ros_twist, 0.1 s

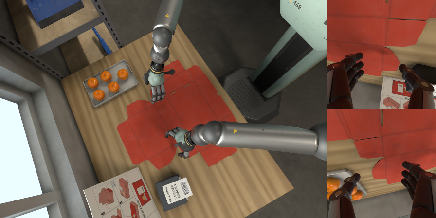R 720 -156 881, 39 13 -91, 1 99 15, 99, tips 0 -61 146, 23 56 147, 0 56 147, -23 56 147. L 747 127 860, 41 -16 -90, 7 99 -14, 84, tips 0 51 145, 23 -50 147, 0 -50 147, -23 -50 147. Base. Camera 753 209 1716, -4 -29 -96, -87 48 -11

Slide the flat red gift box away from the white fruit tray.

right_twist: {linear: {x: 0.081, y: 0.062, z: -0.072}, angular: {x: 0.01, y: -0.06, z: 0.03}}
right_gripper: {position: 0.089}
right_thumb: {thumb_x: 0.000, thumb_y: 0.017, thumb_z: 0.010}
right_index: {index_x: 0.000, index_y: 0.024, index_z: 0.008}
right_middle: {middle_x: 0.000, middle_y: 0.024, middle_z: 0.008}
right_ring: {ring_x: 0.000, ring_y: 0.024, ring_z: 0.008}
left_twist: {linear: {x: 0.010, y: 0.008, z: -0.017}, angular: {x: -0.06, y: -0.02, z: 0.09}}
left_gripper: {position: 0.084}
left_thumb: {thumb_x: 0.000, thumb_y: 0.000, thumb_z: 0.000}
left_index: {index_x: 0.000, index_y: 0.000, index_z: 0.000}
left_middle: {middle_x: 0.000, middle_y: 0.000, middle_z: 0.000}
left_ring: {ring_x: 0.000, ring_y: 0.000, ring_z: 0.000}
cmd_vel: {linear: {x: 0.000, y: 0.000}, angular: {z: 0.00}}
